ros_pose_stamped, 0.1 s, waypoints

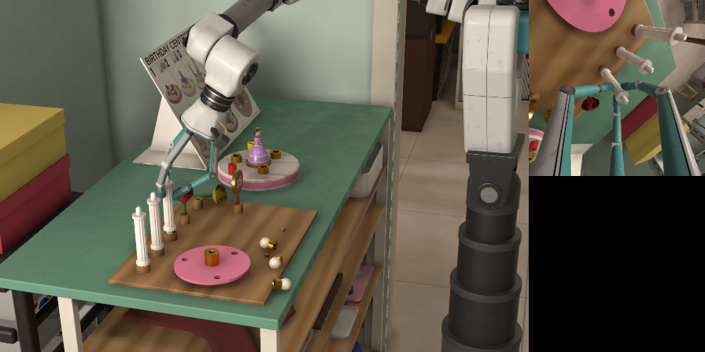R 588 240 110, 45 15 -88, 84 28 47, 16, tips 0 -14 198, 13 8 199, -11 7 198. Camera -169 1614 813, 34 -85 -40, -93 -37 -2
pose: {position: {x: 0.5880, y: 0.2402, z: 0.1105}, orientation: {x: 0.567, y: 0.787, z: 0.198, w: 0.142}}
gripper: {position: 0.0156}
thumb: {thumb_x: 0.0000, thumb_y: -0.0144, thumb_z: 0.1980}
index: {index_x: 0.0128, index_y: 0.0080, index_z: 0.1985}
middle: {middle_x: -0.0113, middle_y: 0.0065, middle_z: 0.1984}

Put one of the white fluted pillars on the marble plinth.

pose: {position: {x: 0.5856, y: 0.2181, z: 0.1648}, orientation: {x: 0.568, y: 0.786, z: 0.199, w: 0.142}}
gripper: {position: 0.0011}
thumb: {thumb_x: 0.0000, thumb_y: -0.0046, thumb_z: 0.1953}
index: {index_x: -0.0008, index_y: -0.0001, index_z: 0.1934}
middle: {middle_x: 0.0012, middle_y: -0.0008, middle_z: 0.1936}
